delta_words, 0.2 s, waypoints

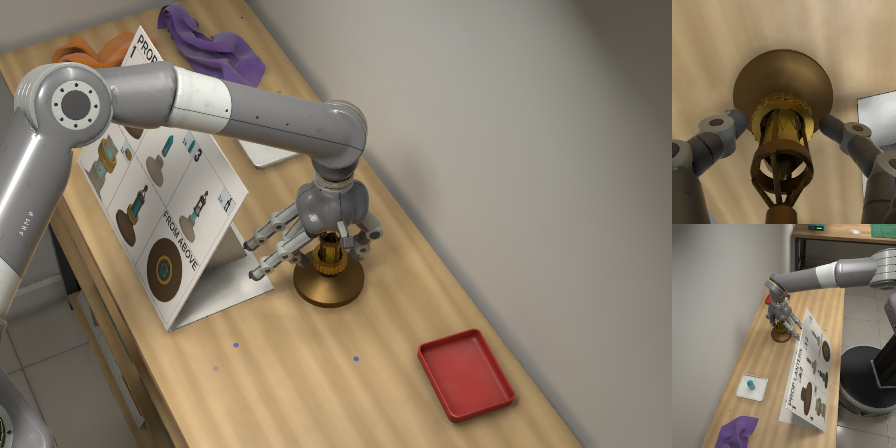R 44 1342 1057, 0 100 0, -98 0 -20, 66, tips 0 -46 176, 30 125 157, 0 43 178, -30 125 157. Camera 1414, 3 77 64, 100 -4 0

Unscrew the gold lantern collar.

R right 0 tipaway 0 close 7t500505500i500499500m500495500
